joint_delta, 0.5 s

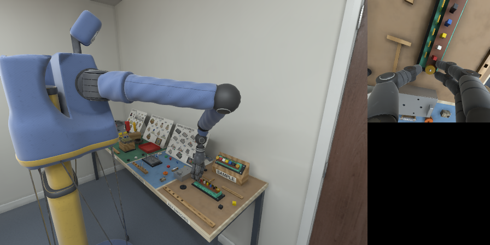R joints 85 57 -118 112 -65 -11 -54, 577 -396 59, -9 -2 -100, -96 -27 9, 31, tips 0 -28 176, 15 26 178, -15 26 178. Torso joints 912. Base. Camera -179 -1102 720, 64 72 -26, 75 -67 -1

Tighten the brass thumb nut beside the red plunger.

R500500500500500500501487t500507500i500492500m500492500 B500500500
